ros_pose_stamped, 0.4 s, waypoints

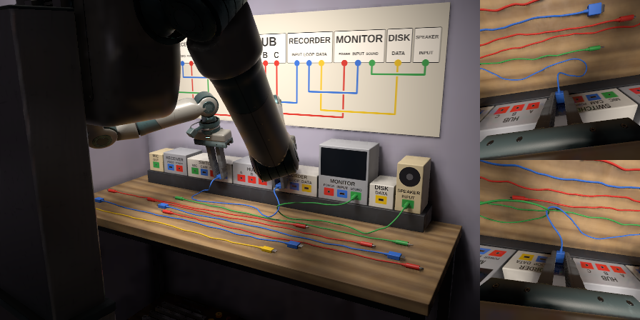R 680 50 85, 26 3 -97, -12 99 0, 20. L 651 280 85, 25 4 -97, -12 99 1, 20. Base. Camera -462 -750 515, 74 62 -24, 64 -77 -3
right_pose: {position: {x: 0.6804, y: 0.0500, z: 0.0851}, orientation: {x: -0.061, y: 0.990, z: 0.009, w: 0.130}}
right_gripper: {position: 0.0198}
left_pose: {position: {x: 0.6513, y: 0.2799, z: 0.0850}, orientation: {x: -0.060, y: 0.990, z: 0.010, w: 0.126}}
left_gripper: {position: 0.0197}
base: {forward: 0.0000, left: 0.0000, turn_left: 0.000}

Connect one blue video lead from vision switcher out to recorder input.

right_pose: {position: {x: 0.6841, y: 0.0497, z: 0.0836}, orientation: {x: -0.061, y: 0.989, z: 0.008, w: 0.133}}
right_gripper: {position: 0.0348}
left_pose: {position: {x: 0.6551, y: 0.2798, z: 0.0845}, orientation: {x: -0.060, y: 0.989, z: 0.009, w: 0.132}}
left_gripper: {position: 0.0347}
